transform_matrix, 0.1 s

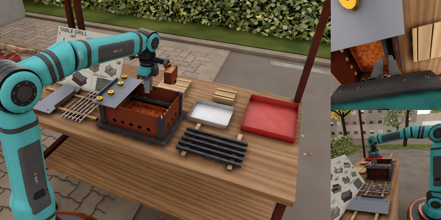R 677 33 131, 0 0 -100, 96 27 0, 17. Base. Camera -106 -711 796, 62 52 -59, 64 -77 0
matrix: -0.269 0.963 -0.003 0.677 0.963 0.269 -0.001 0.033 -0.001 -0.003 -1.000 0.131; gripper: 0.017
base: 0.000 0.000 0.000

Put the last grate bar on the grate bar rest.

matrix: -0.269 0.963 -0.002 0.677 0.963 0.269 0.001 0.032 0.001 -0.002 -1.000 0.123
